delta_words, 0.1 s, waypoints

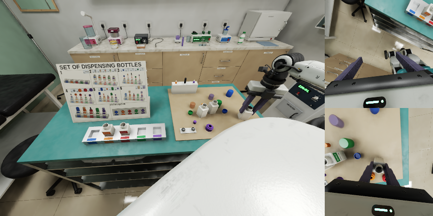R 448 425 386, 1 100 0, 97 -1 -26, 39. L -404 238 -52, 0 100 0, 81 0 59, 128. Base. Head -36 46. Camera 488, 0 72 69, 100 0 0

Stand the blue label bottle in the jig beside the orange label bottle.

R left 7 up 47 near 2 tipaway 0 close 4 L right 1 away 1 B500500500 E501500
